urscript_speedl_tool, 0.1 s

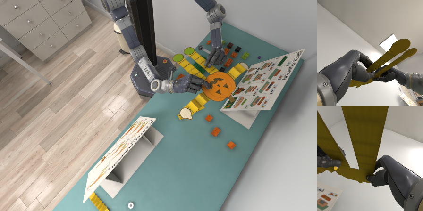R 181 586 320, 95 6 -31, 3 -100 -9, 0, tips 15 40 124, 24 49 125, 9 51 124, -9 40 60, -20 38 54. L 196 592 429, -53 -8 -84, -12 99 -2, 7, tips 15 -35 124, 24 -56 125, 6 -57 125, -10 -40 66, -21 -39 60. Base. Camera 920, -4 93 38, 100 4 0

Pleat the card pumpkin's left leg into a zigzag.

speedl(in_tool([0.000, 0.000, 0.000, 0.00, 0.00, 0.00]), a=5) # right
rq_move(255) # right
set_thumb([0.000, 0.000, 0.000]) # right
set_index([0.000, 0.000, 0.000]) # right
set_middle([0.000, 0.000, 0.000]) # right
set_ring([0.000, 0.000, 0.000]) # right
set_little([0.000, 0.000, 0.000]) # right
speedl(in_tool([0.000, 0.000, 0.000, 0.00, 0.00, 0.00]), a=5) # left
rq_move(255) # left
set_thumb([-0.003, -0.012, 0.000]) # left
set_index([0.000, 0.014, 0.001]) # left
set_middle([0.000, 0.013, 0.000]) # left
set_ring([0.000, 0.000, 0.000]) # left
set_little([0.000, 0.000, 0.000]) # left
set_base([0.000, 0.000, 0.00])
